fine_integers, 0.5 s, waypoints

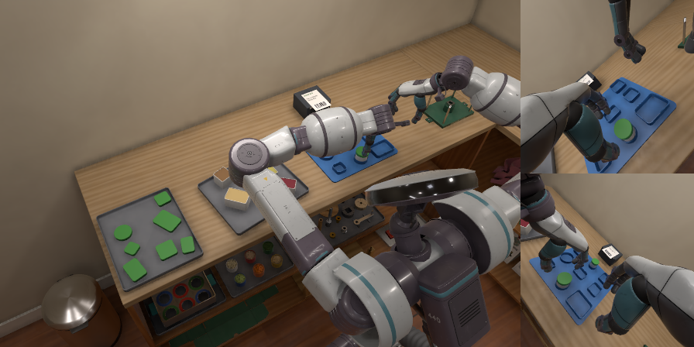R 563 -436 189, -1 0 -100, 96 28 -1, 61, tips 21 17 153, 34 98 155, 9 99 155. L 594 -268 107, 0 0 -100, -94 33 0, 67, tips 21 -15 153, 34 -102 155, 9 -102 155. Base. Camera -148 640 1248, 55 -35 -76, -55 -84 -1
56278,-43560,18944,-18799,-25144,92,6132,2103,1695,15327,3374,9843,15494,869,9891,15481,59375,-26822,10741,18156,-25628,-49,6680,2141,-1460,15313,3384,-10186,15451,879,-10174,15451,0,0,0

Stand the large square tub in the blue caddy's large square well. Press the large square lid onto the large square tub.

61981,-27730,18186,-19039,-24988,5,6161,2171,1666,15394,3372,9871,15495,866,9903,15476,60648,-7909,12517,19114,-24880,-115,6748,2151,-1418,15313,3372,-10231,15451,950,-10142,15433,-6,-8,-2
